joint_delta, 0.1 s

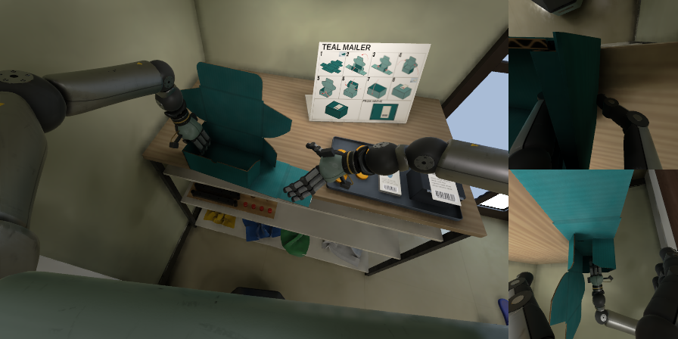R joints 83 60 -108 115 -21 6 -24, 522 -89 946, 25 74 -62, -95 30 -3, 126, tips 0 -96 130, 23 95 133, 0 95 133, -23 96 133. L joints 88 34 -110 64 -63 16 14, 642 268 859, 2 -18 -98, 32 93 -16, 4, tips 0 12 143, 23 -11 145, 0 -10 145, -23 -9 144. Torso joints 765. Base. Head 6 54. Camera 128 7 1481, 57 6 -82, 10 -99 0

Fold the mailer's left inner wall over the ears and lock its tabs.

R521440479491474443498500t500499500i500499500m500501500r500499500 L497497498495503501493496t500486494i500510495m500511495r500511495 T499 B500500500 E499500
